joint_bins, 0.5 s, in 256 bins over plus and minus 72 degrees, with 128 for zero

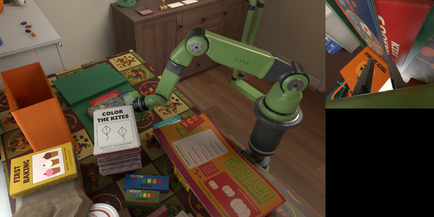R joints 42 68 93 13 -50 -52, 471 -432 38, 65 -60 -47, -3 60 -80, 32. Camera 697 304 750, -40 -61 -68, -84 55 0

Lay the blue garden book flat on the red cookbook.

127 99 150 126 148 133 78
